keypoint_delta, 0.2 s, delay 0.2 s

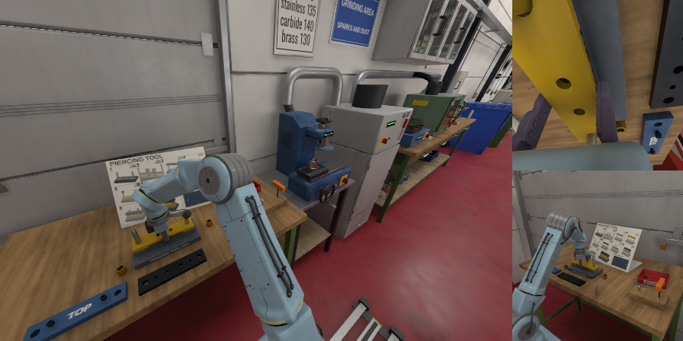R -338 524 443, -1 100 1, 55 1 -83, 54. Base. Camera 585, 0 48 88, 100 0 0

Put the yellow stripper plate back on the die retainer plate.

R501501499494500508506500492 B500500500
